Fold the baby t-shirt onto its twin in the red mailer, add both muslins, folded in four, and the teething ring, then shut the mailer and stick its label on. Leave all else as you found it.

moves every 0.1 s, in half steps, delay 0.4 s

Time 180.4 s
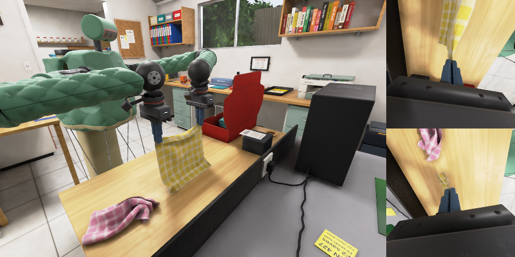C524 R464572385500600500427500569002e349531338 L502572424501600500427500569002e511507550

R500496503
hold
hold
hold
hold
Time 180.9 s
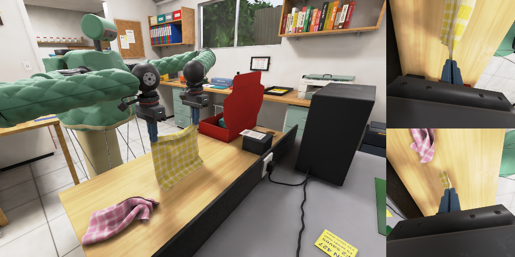C524 R461573388500600500427500569002e346531338 L498573427500600500427500569002e512506553

hold
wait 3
R492504509 L492502509
R483510518 L483510518
R474518525 L475520527
R467522533 L467524533
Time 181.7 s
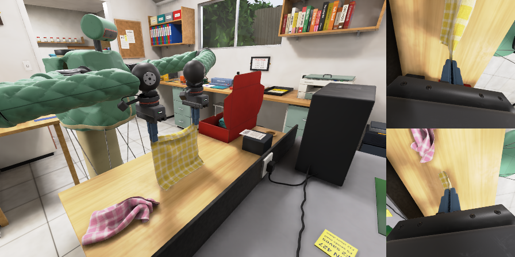C524 R461573388500600500427500569002e346531338 L498573428500600500427500569002e512506553

R464526535 L464526535
R464528535 L464528535e504516509
R464528535 L464528535e504516509
R464528535 L463526534e504518509
R462528536 L462528536e506522511
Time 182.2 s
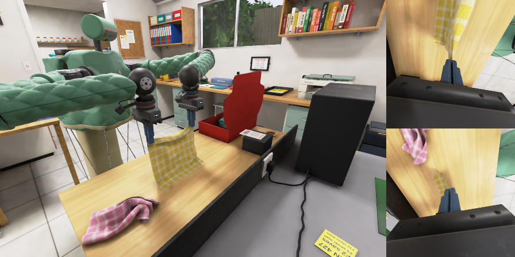C524 R455577394500600500427500568002e343532338 L492578433501600500427500569002e514508557

R462528536 L462528536e504518509
R461526538 L462526536
R461528538 L461528538
R462528536 L462528536
R466530534 L464530535
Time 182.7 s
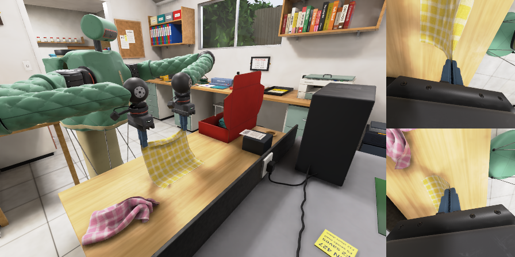C524 R446586402500600500427500569002e338535338 L483586442501600500427500569002e515510562

R470532530 L469532531
R473534528 L473536528e504522505
R480530520e503506500 L480532520e503516500
R485524514 L485524514e502520496
R493512508 L493512508e501514494
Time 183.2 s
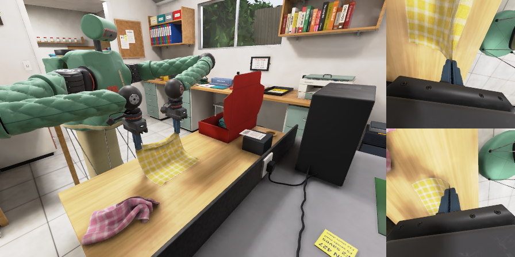C524 R437594411500600500427500568002e335537338 L474594450501600500427500569002e516514566

L498502504e500508493
L498498501e500506493
Le501510494
hold
hold
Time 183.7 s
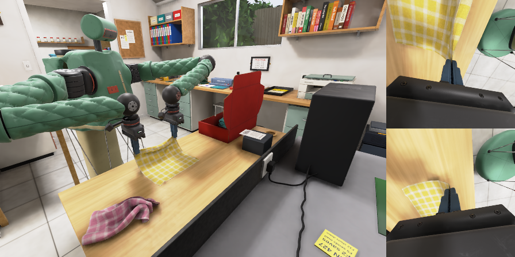C524 R433601415500600500427500569002e334538338 L470601454500600500427500569002e517517568

R503494498 L505494496
R510490490 L511490489
R518488481 L518488481
R525488476 L525488476
R528488474 L526490475
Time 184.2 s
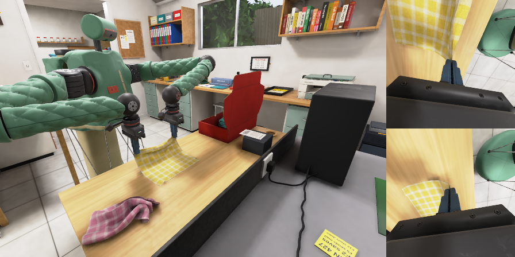C524 R433600415500600500427500569002e334538338 L470601454500600500427500569002e517517568

R528490474 L527490477
R526494475 L529494475
R529498475 L528498474e496504475
R531504474 L528504474
R529506473 L531506474
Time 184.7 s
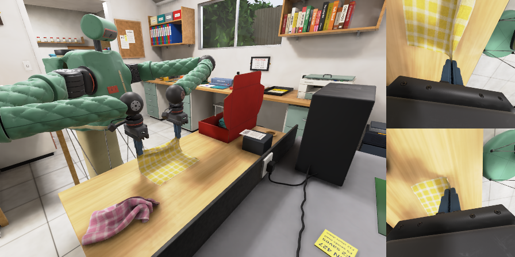C524 R439598408500600500427500569002e335538338 L476599448500600500427500569002e516517565

R527510477 L529510475
R527512477 L527512477
R526514478 L524514479
R523516480 L523516480
R521520481e521504501 L521520481
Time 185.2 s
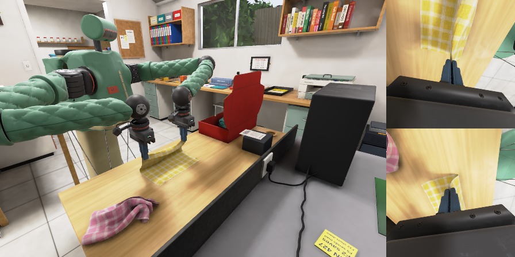C524 R447600401500600500427500569002e337539338 L484600440500600500427500569002e516518560

R519524483 L521526481
R519528483 L519530483
R518532484 L518532484e495524474
R516532485 L515532486
R514530489 L514530489
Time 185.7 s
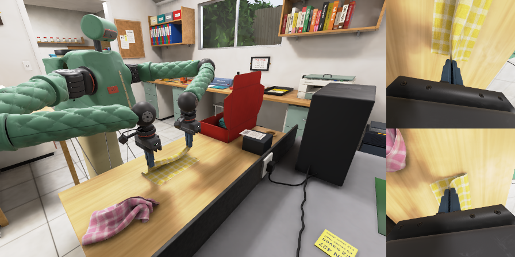C524 R453605395500600500427500569002e341540338 L490605434500600500427500569002e515522556

R510524493 L510524493
R505518496 L506516495
R502508499 L502508499
hold
hold
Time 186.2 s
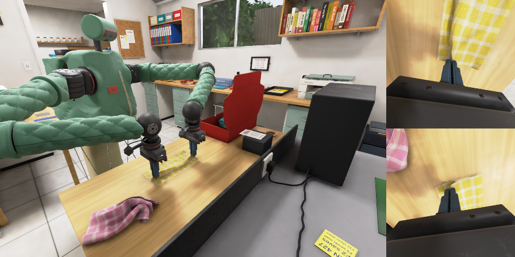C524 R458614391500600500427500569002e344543338 L495614430500600500427500569002e514527552

R501496502500500500534 L501500502500500500534
R503496500 L503500500
R506496498 L504500499
R505494496 L505498496
R503494498 L505496496
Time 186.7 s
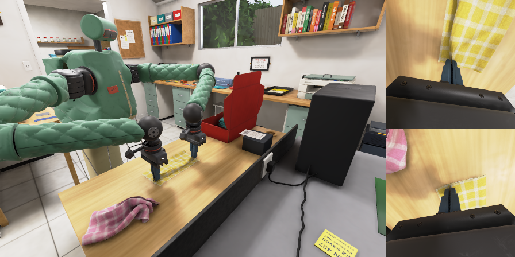C524 R458616390500600500427500569002e344544338 L496616429500600500427500569002e514529551

R502496499 L502494499
R501496502
hold
R500496503 L500498503
hold
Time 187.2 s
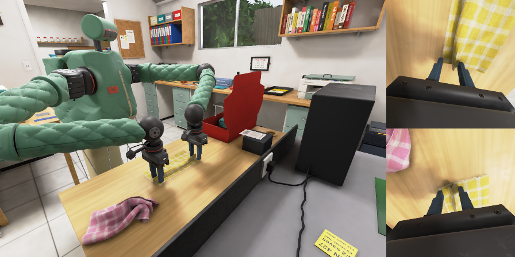C524 R460616389500600500427500569036e345544338 L497616428500600500427500569036e514529550

hold
R498492501 L498492501
R498486501 L498486501
R500480503 L498478501
R500476503 L500474503
R500472503 L500474503
R498472501 L500474503e497492490
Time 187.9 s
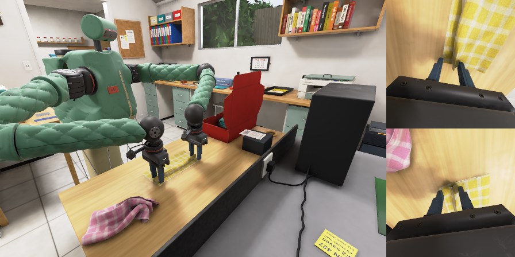C524 R460615389500600500427500569036e345544338 L497616428500600500427500569036e514529550

R498478501 L498478501
R498484501 L498482501
R500490503
L500494503
hold
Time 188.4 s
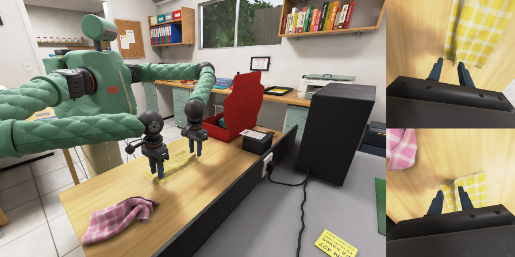C524 R460610389500600500427500568036e345542338 L497610428500600500427500569036e514526550

hold
R497500502500500500482 L497500502500500500482
R495504504 L495504504
R495510506 L495510506
R495512506 L495514506
R496514505 L496514505
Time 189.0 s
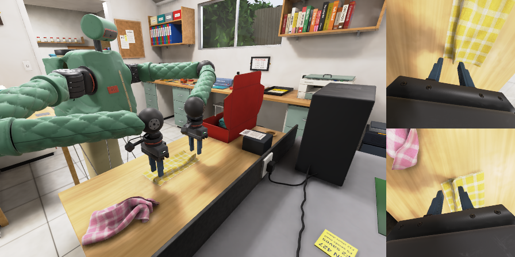C524 R460608389500600500427500568036e345541338 L497608428500600500427500569036e514525551

R496514505 L496514505
R498514504 L498514504
R497514502 L498514504
R495510504 L495510506
R492504509 L492506509
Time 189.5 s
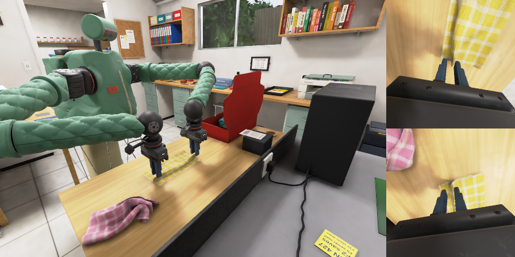C524 R459611389500600500427500568018e344543338 L496612429500600500427500569018e514527551

R490500513 L490502510
R488498514 L489498511
R487498513 L487496513
R487498513 L487496513e499504496
R490496510e506502501 L489498511e499502496
